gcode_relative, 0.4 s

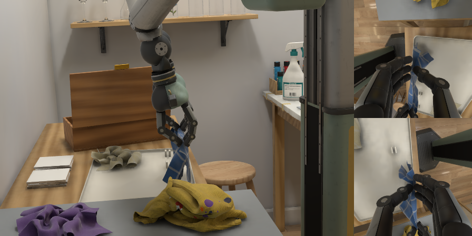R 338 -23 154, -21 4 -98, -96 17 21, 0, tips 0 -9 144, 23 10 147, 0 8 146, -23 10 147. L 368 139 155, -22 5 -97, 96 -17 -23, 3, tips 0 9 144, 23 -10 147, 0 -11 147, -23 -10 147. Base. Camera 666 1471 511, -21 -95 -22, -97 22 -5

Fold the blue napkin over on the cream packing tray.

T1 G91 G1 X-50.8 Y9.4 Z-9.7 A1.8 B9.5 C0.1 S0.0
T2 G91 G1 X-51.8 Y9.1 Z-9.3 A1.6 B9.6 C0.2 S0.5
